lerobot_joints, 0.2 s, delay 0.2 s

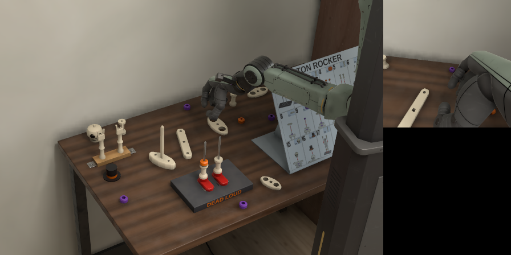R joints -31 -14 101 -5 -46 44, 441 250 106, 0 41 -91, 100 -5 -3, 19, tips 23 30 129, 23 83 130, 8 53 89, -13 48 79. Torso joints 775. Base. Camera -1049 776 1216, 76 -25 -60, -28 -96 3
{"j1.pos": -31.3, "j2.pos": -13.7, "j3.pos": 101.0, "j4.pos": -4.6, "j5.pos": -45.7, "j6.pos": 44.2, "grip.pos": 16, "thumb_x.pos": 22.7, "thumb_y.pos": 29.6, "thumb_z.pos": 128.5, "index_x.pos": 23.0, "index_y.pos": 82.6, "index_z.pos": 130.1, "middle_x.pos": 7.9, "middle_y.pos": 52.6, "middle_z.pos": 89.3, "ring_x.pos": -13.3, "ring_y.pos": 48.4, "ring_z.pos": 79.2, "t1.pos": 774.5, "forward.pos": 0.0, "left.pos": 0.0, "turn_left.pos": 0.0}

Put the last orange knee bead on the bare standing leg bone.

{"j1.pos": -35.1, "j2.pos": -13.5, "j3.pos": 98.2, "j4.pos": -23.9, "j5.pos": -48.2, "j6.pos": 73.4, "grip.pos": 17, "thumb_x.pos": 22.7, "thumb_y.pos": 28.8, "thumb_z.pos": 128.4, "index_x.pos": 23.2, "index_y.pos": 82.6, "index_z.pos": 130.0, "middle_x.pos": 7.9, "middle_y.pos": 52.6, "middle_z.pos": 89.2, "ring_x.pos": -13.3, "ring_y.pos": 48.2, "ring_z.pos": 79.0, "t1.pos": 774.5, "forward.pos": 0.1, "left.pos": 0.0, "turn_left.pos": 0.0}
